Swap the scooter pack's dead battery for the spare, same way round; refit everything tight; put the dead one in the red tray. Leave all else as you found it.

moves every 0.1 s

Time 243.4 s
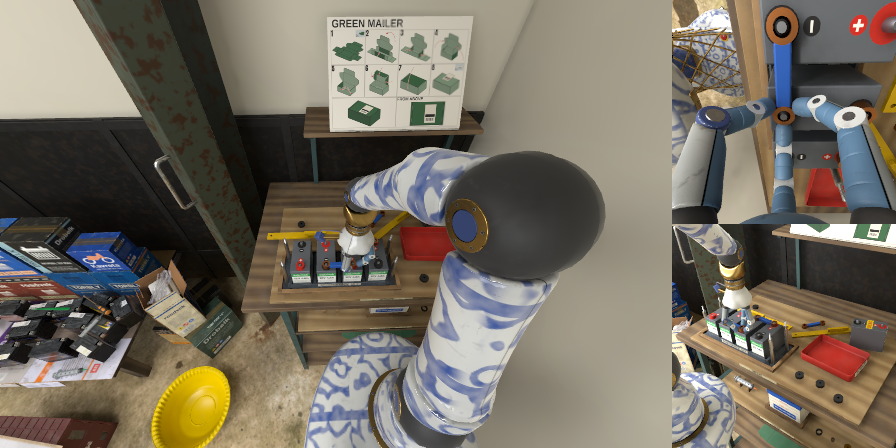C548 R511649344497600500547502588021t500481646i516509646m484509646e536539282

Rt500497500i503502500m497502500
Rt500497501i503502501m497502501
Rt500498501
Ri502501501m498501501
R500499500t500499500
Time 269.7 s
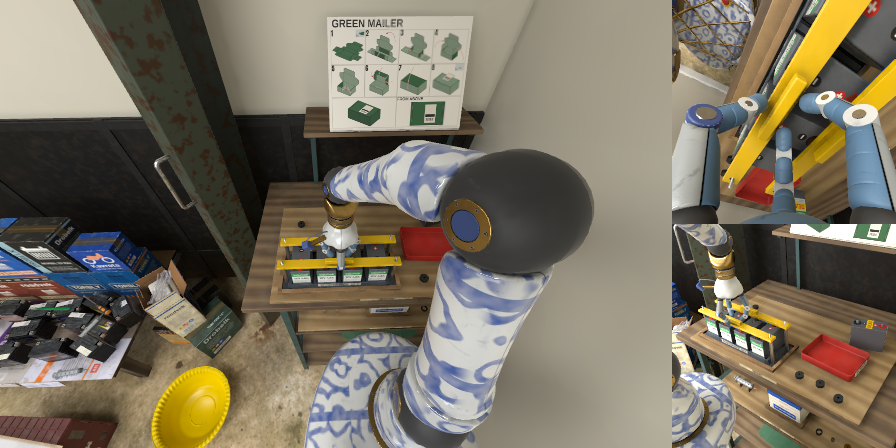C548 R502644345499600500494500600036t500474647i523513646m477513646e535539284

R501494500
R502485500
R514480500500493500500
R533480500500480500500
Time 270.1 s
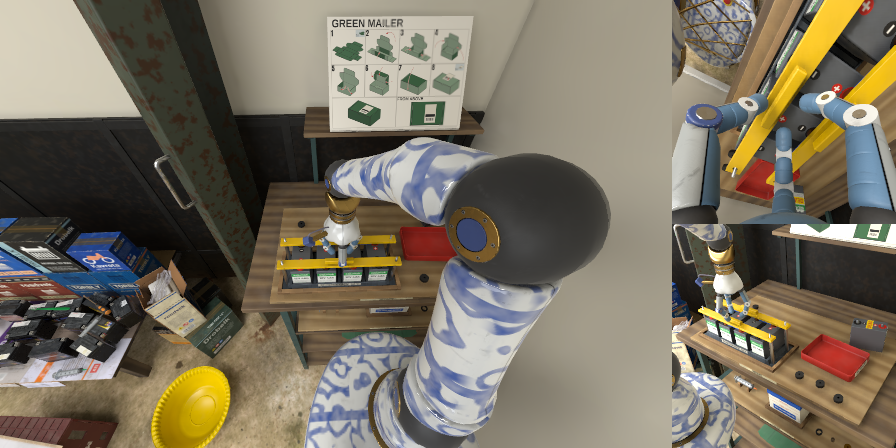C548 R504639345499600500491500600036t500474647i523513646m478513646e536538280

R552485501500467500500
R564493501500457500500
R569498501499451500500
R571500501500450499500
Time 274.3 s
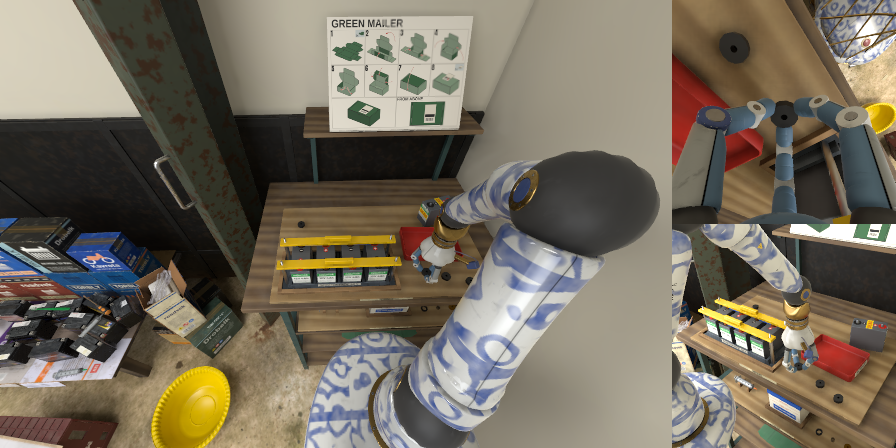C548 R568661347500600501410501456021t500482646i516510646m484510646e555542289

R479438499499473500500
R467443499499469501500
R454457499499467501500
R442474499499467501500
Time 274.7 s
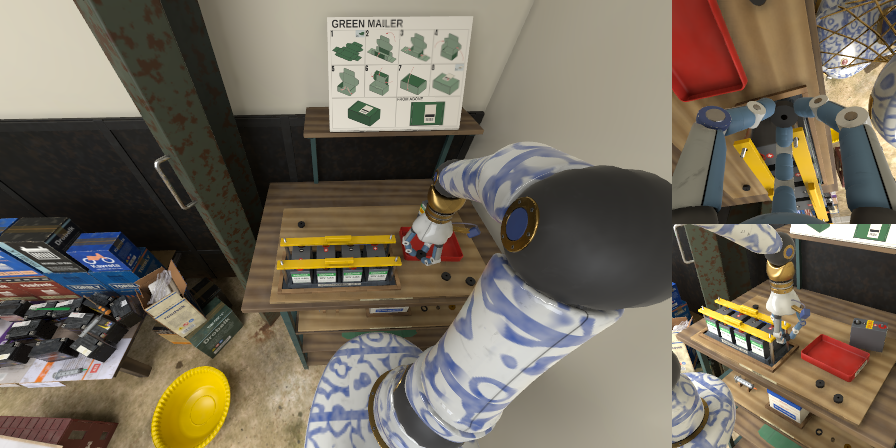C548 R558640346501600501431501427021t500482646i516510646m484509646e544537275

R435489498499467500500
R431497498499467501500
R429500498499467501500
R429500498500467501500i485490492m515489492
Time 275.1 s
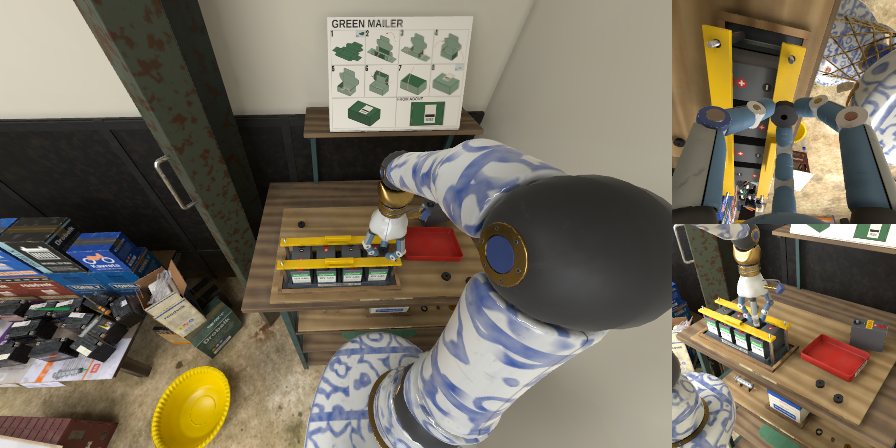C548 R527635345501600500478500402021t500482646i516510646m484509646e538537273

R429501498500467501500
R429501498500467501500
R429500498500467501500
R428500498499466502500
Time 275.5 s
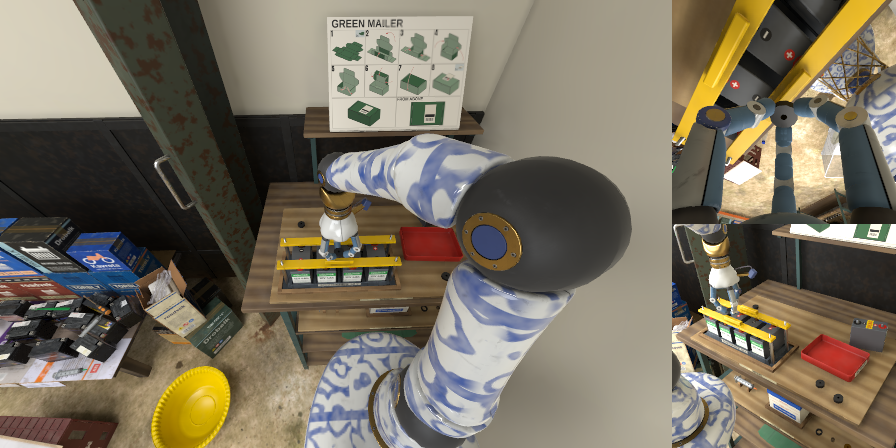C548 R498635343502600500526500403021t500482646i516510645m484509646e537538281

R429500498499467502500
R433501499500472501500
R438502498500479501500
R452504498500487501500
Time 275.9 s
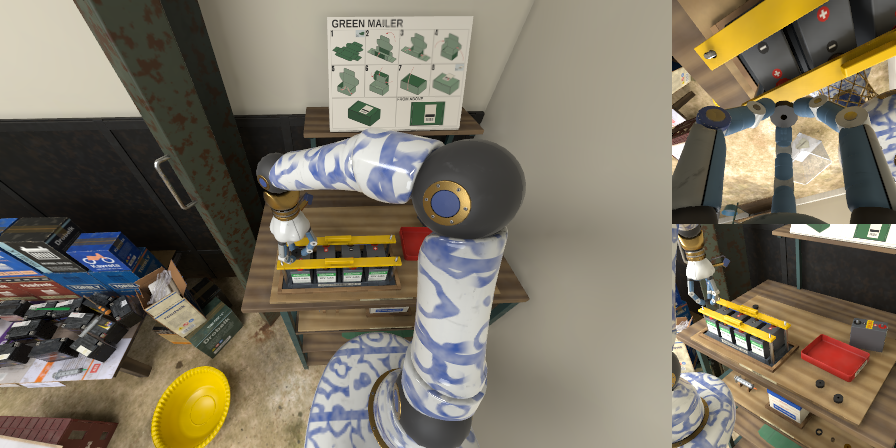C548 R470635342501600500561499421021t500482646i516510645m484509646e531544297

R471507499
R487508500
R495505500
R499502500
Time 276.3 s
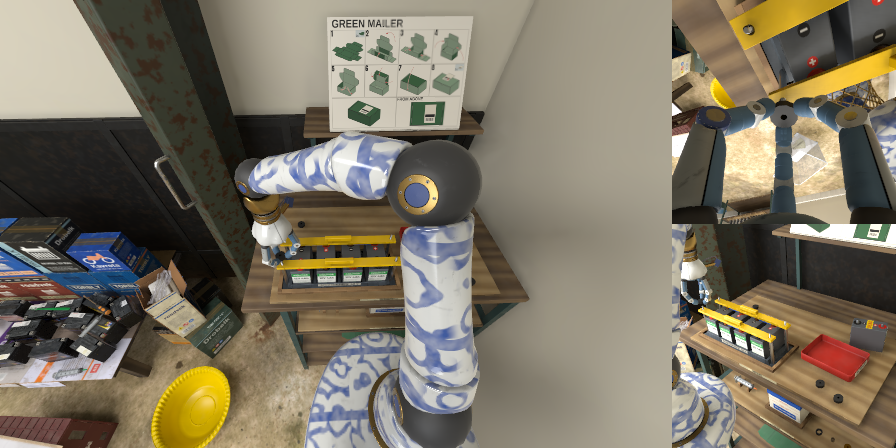C548 R462638341501600500565499424021t500482646i516510645m484509646e527547302

Ri486489492m515489491
hold
R500500500
hold
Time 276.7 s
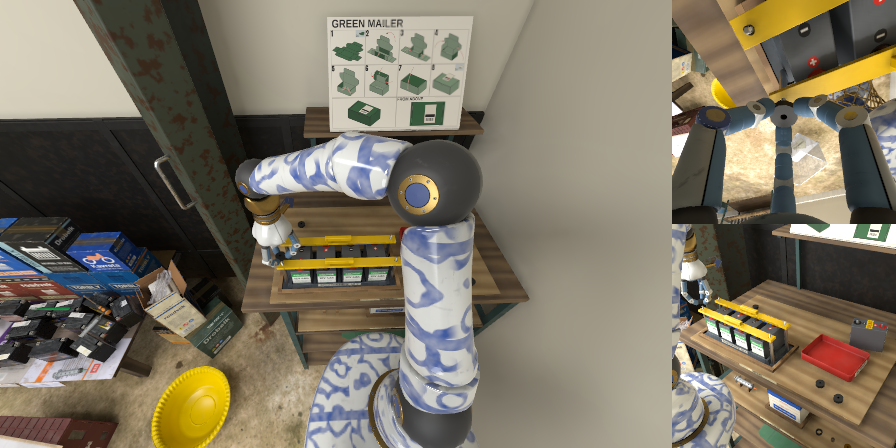C548 R462638341500600500565500424021t500482646i517509645m484509646e528547302

R500502499
R499506498
R499508498
R500507499
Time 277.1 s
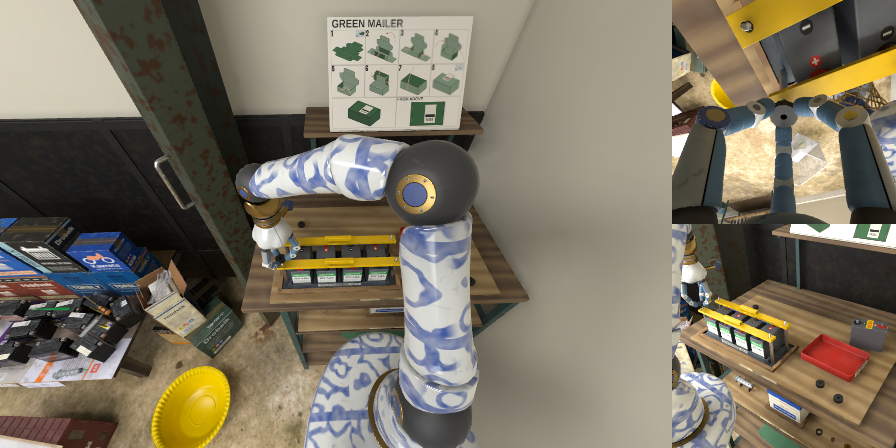C548 R462641341500600500565500424021t500482646i517509645m484509646e527548303

R501505501
hold
R500501501
R499500500
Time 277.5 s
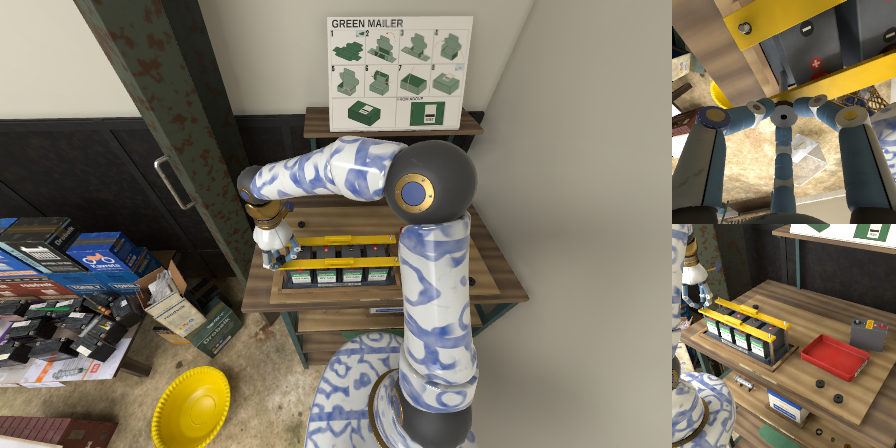C548 R462642341500600500565500424021t500482646i517509645m484509646e527548303

R499500499
R501500499
R501501499
R500502500
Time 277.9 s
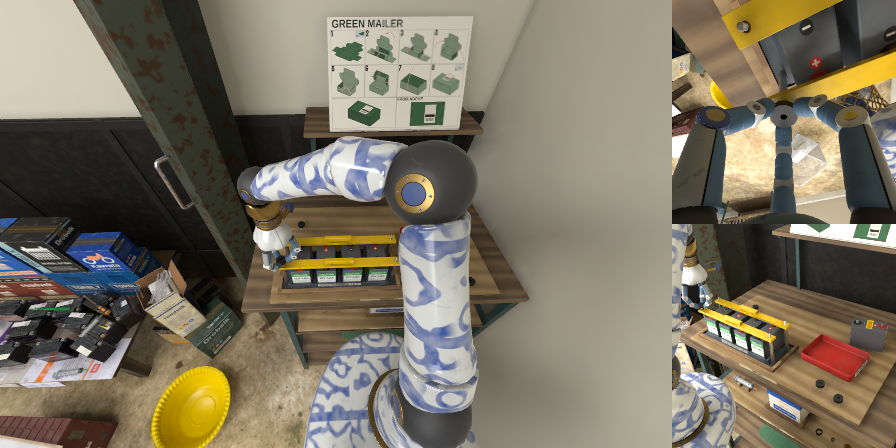C548 R462642341500600500565500424021t500482646i517509645m484509646e527548303

R500503501
R500504501m514488491
R500504500500513500500
R500502499501536500500
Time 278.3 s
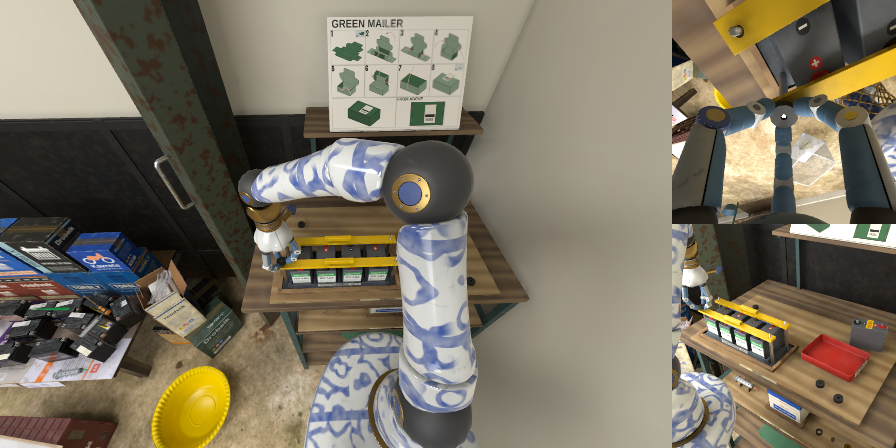C548 R462644341500600500554500416021t500482646i517509646m484509646e526548304

R500500500501553500500
R500500500501559500500
R500500500500560500500
R500500500500560500500
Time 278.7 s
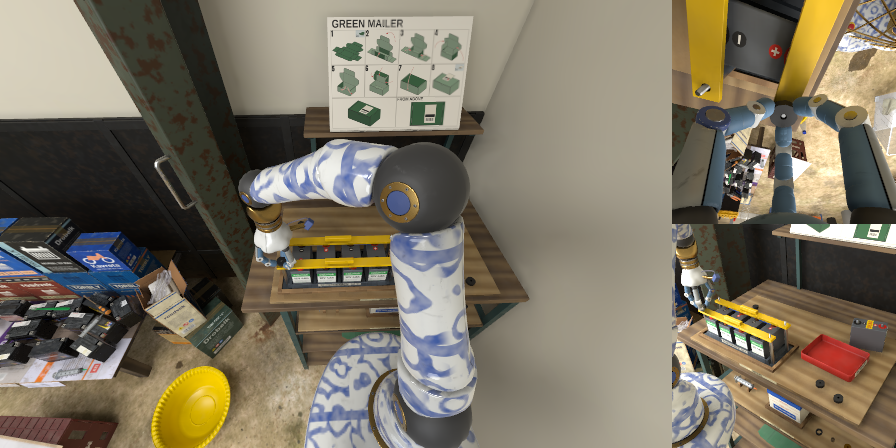C548 R462644341500600500473500404021t500481646i517509646m484509646e523546299

R500500500500560500500
R500500500501560499500
R500500500500560499500
R501500500500560500500
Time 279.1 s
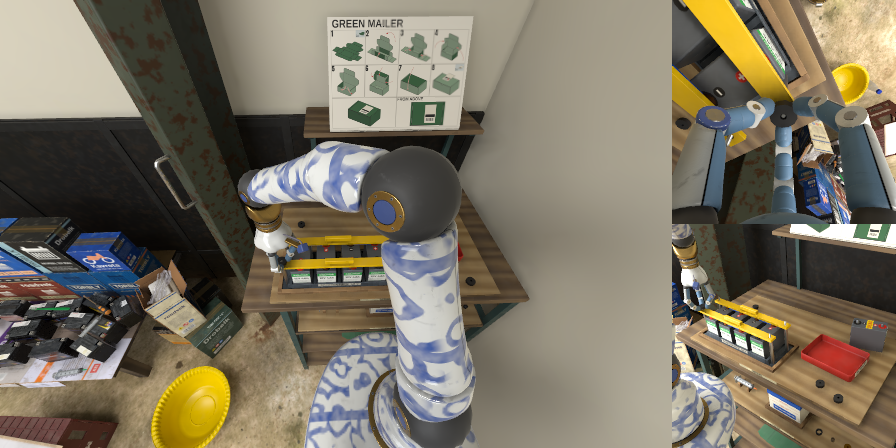C548 R462644341500600500409500459021t500481646i517509646m484509646e520546296

R501500500501560500500
R501500500501560500500
R501500500500560500500
R501500500500560500500
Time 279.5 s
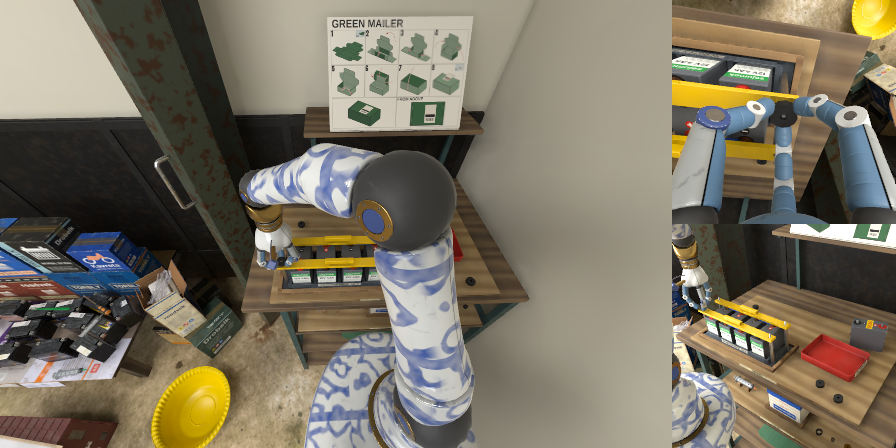C548 R462644341500600500410500543021t500481646i517509646m484509646e517545293

R500500499500560499500
R500500499500560499500
R500500499501560500500
R500500499501560500500
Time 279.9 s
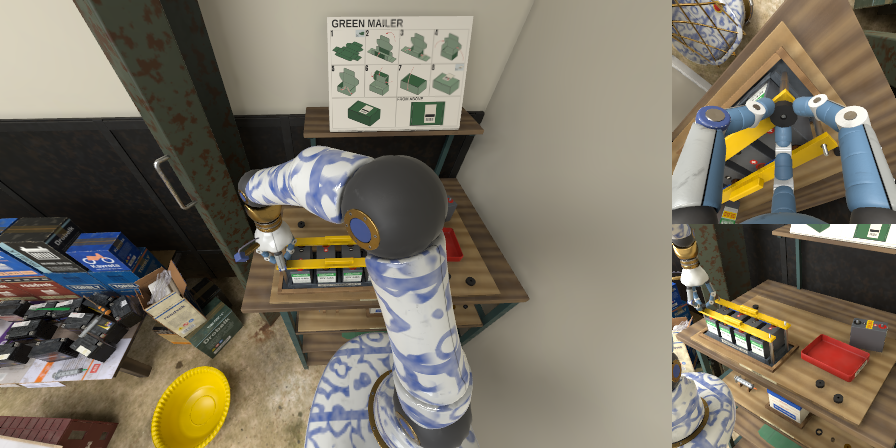C548 R462644341500600500474500597021t500481646i517509646m484509646e515545291

R500500499501560500500t500514493i487490493m514487491
R500500500500560500500
R500500499501560500500
R500500500501560500500
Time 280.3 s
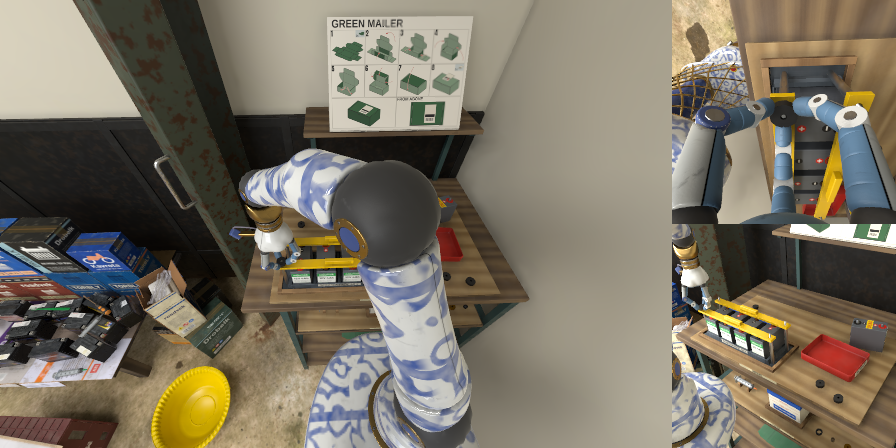C548 R462644341500600500548500588021t500481646i517509646m484508646e512545288

R500500500501560500500
R500500500500560500500
R499500500500560499500
R499500500500560499500
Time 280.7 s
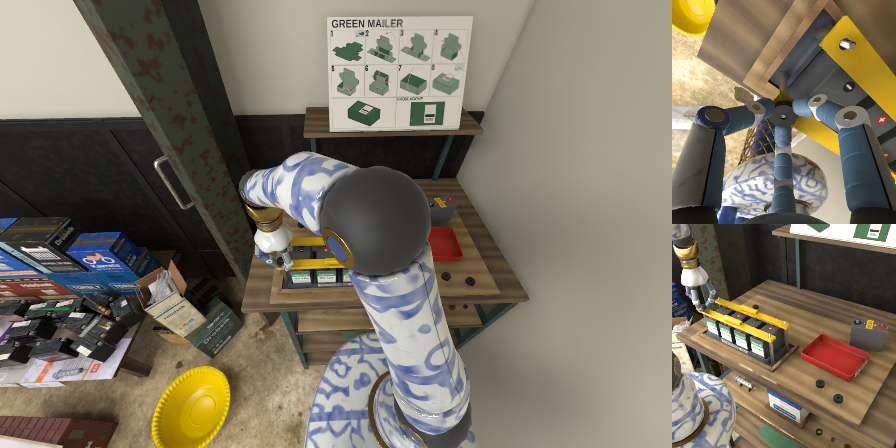C548 R462644341500600500598500520021t500481646i517509646m484508646e510545286

R499500500501560499500
R500500500501560500500
R500500500501547500500
R500500500500524500500
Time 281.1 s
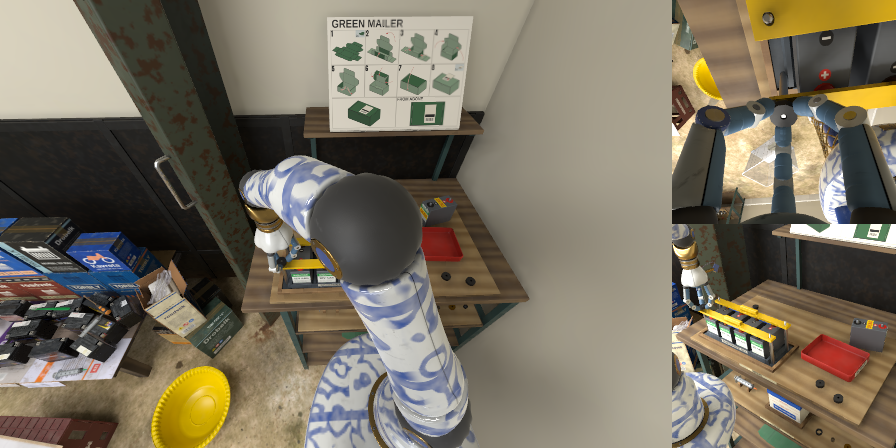C548 R462644341500600500580500440021t500481646i517509646m484508646e508545284

R500500500500507500500
hold
hold
R500500501500499500500t500507497i493495497m507493496
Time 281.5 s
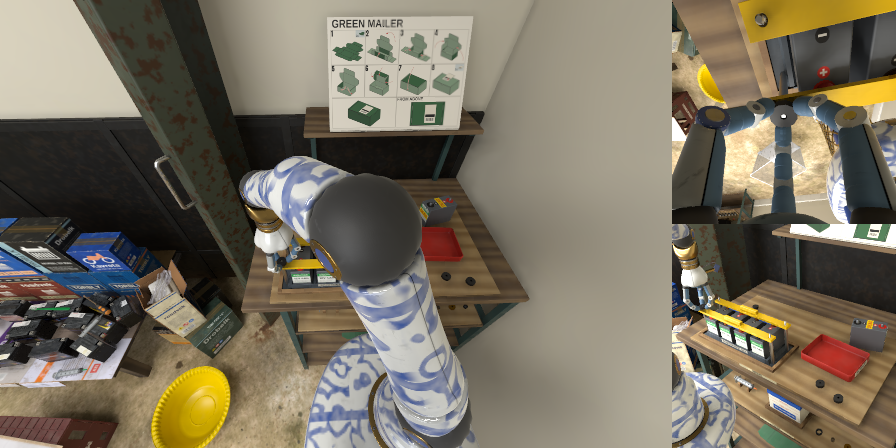C548 R462644341500600500579500438021t500481646i517509646m484508646e507545284

R500500501500494500500t500501500i499500500m501500500
R500500500500474500500t500499500i501500500m499500500
R500501500500453500500t500498500i502500500m499501500
R500501500499442500500t500498499i502500499m499501499
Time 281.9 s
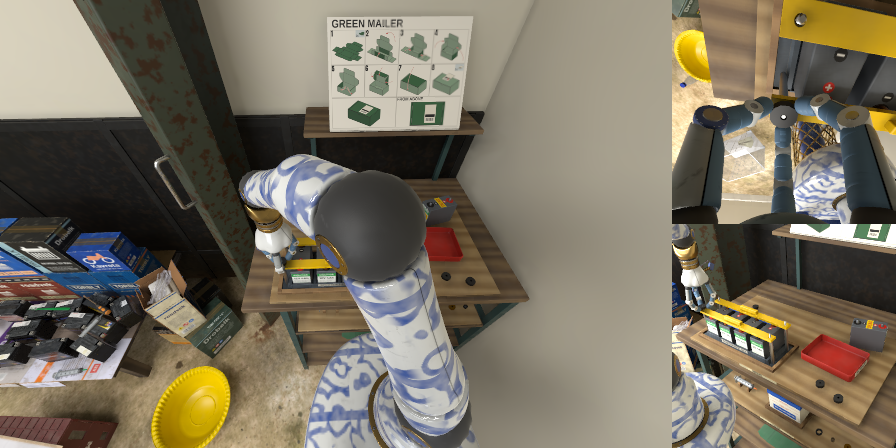C548 R462644341500600500598500480026t500479646i519510646m482509646e508545285

R500500500499441500500t500498500i502501500m498501500
R500499500500440500500t500497500i503501500m497502500
R500499500500440501500t500498500i502501500
R500500500499440500500
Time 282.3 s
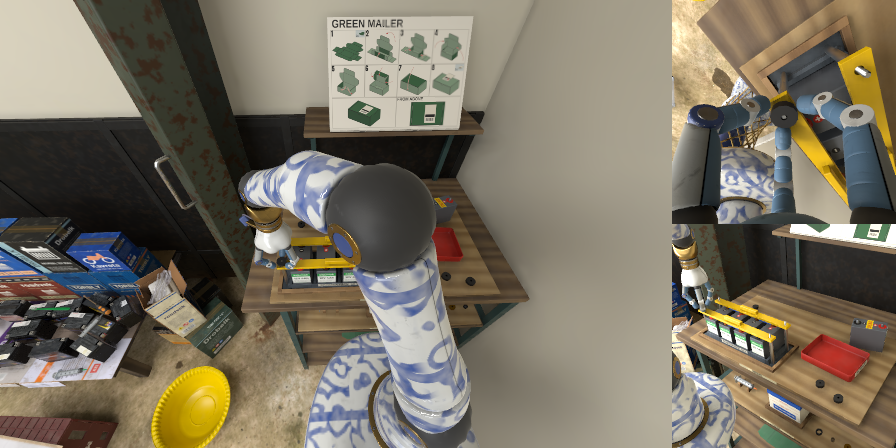C548 R462644341500600500579500561031t500476646i521511646m479511646e511545287

R500500500499440500500t500499500i501501500m499501500
R500500500499440500500m499501500
R501500500499440501500t500499501i501501501
R501500500499440501500m499501500
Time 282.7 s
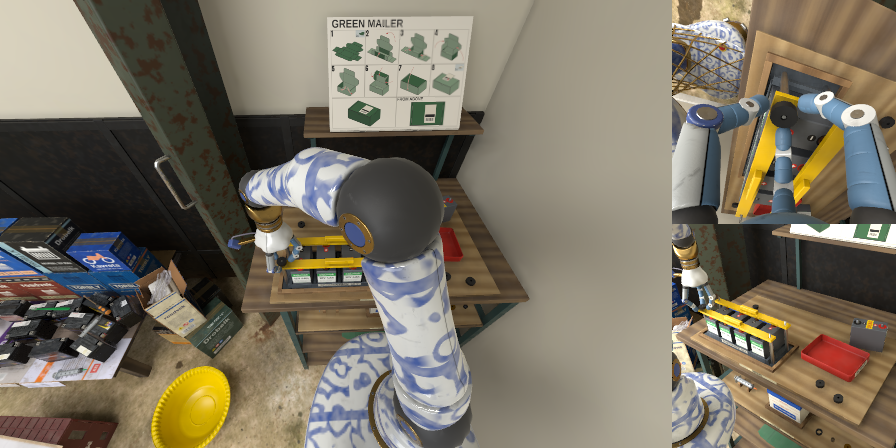C548 R462644341500600500504500600034t500475647i522512646m478512646e513545290

R500500500500440500500t500499500i500501500
R500500500500440500500i500501500
R500500500499440500500
R500499500499440500500
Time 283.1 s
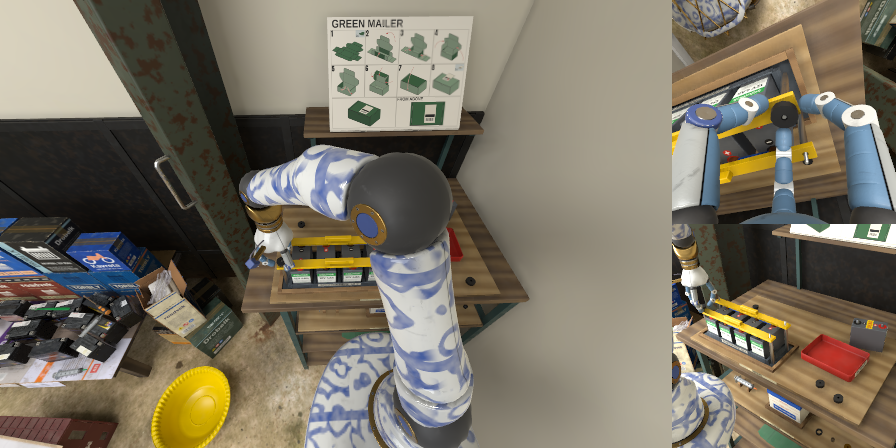C548 R462644341500600500426500567035t500474646i522513647m478513646e516545292

R500499500499440500500
R500500500500440500500
R500500500500440500500
R500500500499440500500
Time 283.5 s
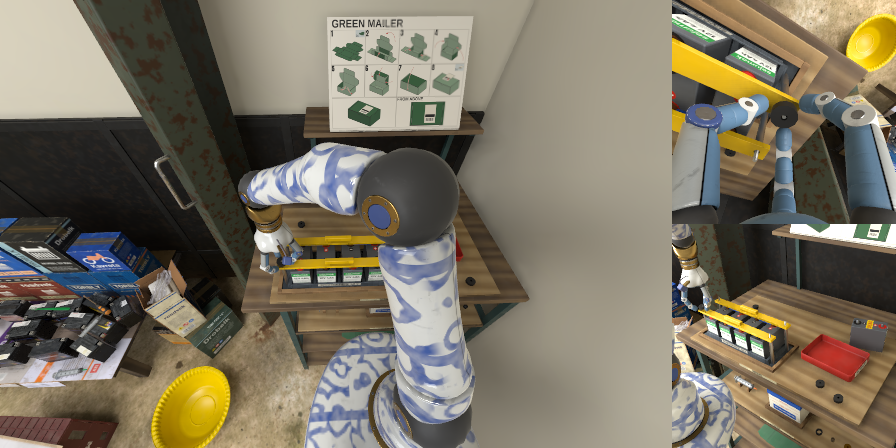C548 R462644341500600500401500487035t500474646i522513647m478513646e519545295

R500500500499440500500
R500500500499440501500
R500500500499441500500
R500500500500441500500
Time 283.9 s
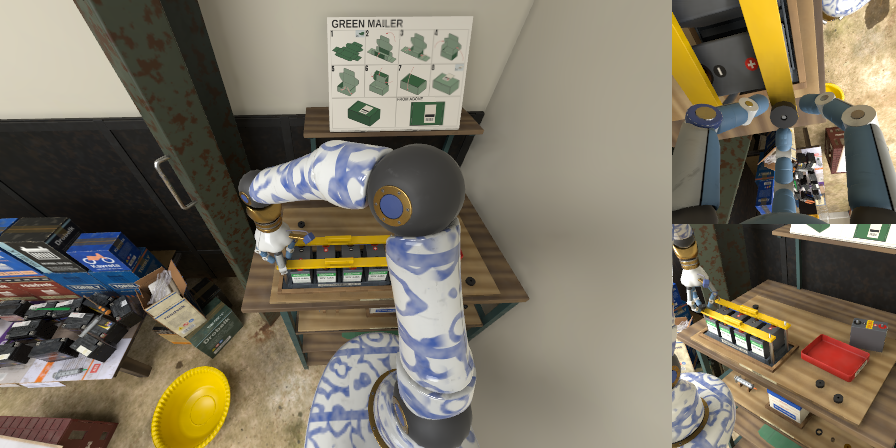C548 R462644341500600500446500416035t500474646i522513647m478513646e521546298

R500499500500440500500
R501499500499440500500
R501500500499440500500
R500500500499440501500
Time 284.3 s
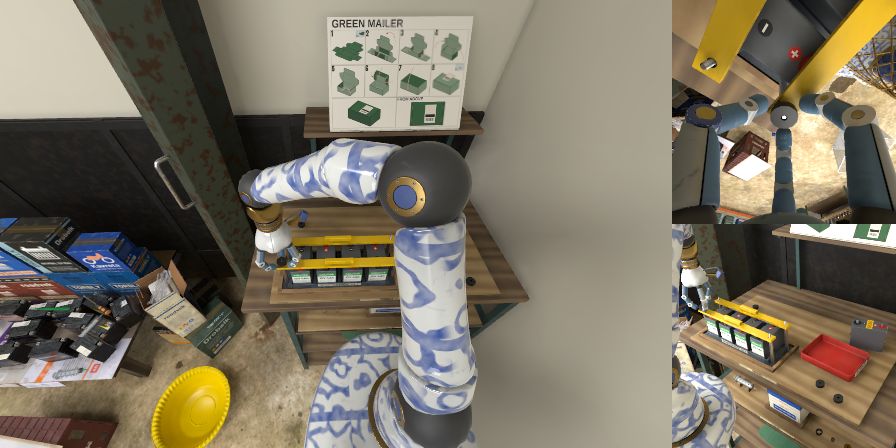C548 R462644341500600500530500405035t500474646i522513647m478513646e525548302

R500500500500444501500
R500500500500465500500
R500500500500486500500
hold
